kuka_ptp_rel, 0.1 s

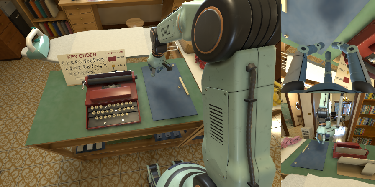R joints -5 29 92 -3 44 -87, 552 46 964, 13 -1 -99, -7 100 -2, 24, tips 0 -20 146, 18 10 147, -17 10 147. Torso joints 277. Base. Head -8 56. Camera 43 200 1515, 55 -8 -83, -14 -99 0

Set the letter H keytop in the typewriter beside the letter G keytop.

PTP_REL {A1 2.25, A2 2.29, A3 -4.34, A4 0.65, A5 1.84, A6 -0.99}
GRIP(24.1)
